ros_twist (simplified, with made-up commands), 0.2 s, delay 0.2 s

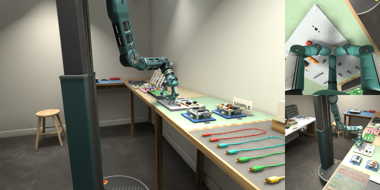R 386 134 32, 0 -1 -100, -48 88 -1, 9, tips 0 -13 136, 11 7 136, -11 6 136. Base. Camera 154 -867 277, 5 98 -20, 100 -6 -2

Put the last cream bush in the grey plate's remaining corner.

twist: {linear: {x: -0.001, y: 0.001, z: 0.001}, angular: {x: 0.00, y: 0.03, z: 0.01}}
gripper: {position: 0.009}
thumb: {thumb_x: 0.000, thumb_y: 0.000, thumb_z: 0.000}
index: {index_x: 0.000, index_y: 0.000, index_z: 0.000}
middle: {middle_x: 0.000, middle_y: 0.000, middle_z: 0.000}
cmd_vel: {linear: {x: 0.000, y: 0.000}, angular: {z: 0.00}}
